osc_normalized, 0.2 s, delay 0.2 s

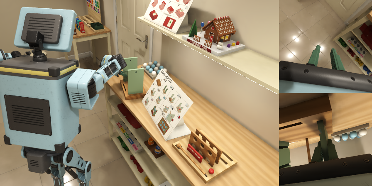R 641 -320 93, 34 -75 -57, 91 41 0, 14. L 465 352 154, 54 -24 -81, -26 -96 12, 30. Base. Camera -844 -688 999, 80 14 -58, 18 -98 1

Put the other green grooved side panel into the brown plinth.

[0.000, 0.000, 0.000, 0.000, 0.000, 0.000, 0.42, 0.000, 0.000, 0.000, 0.000, 0.000, 0.000, 0.46, 0.000, 0.000, 0.000]
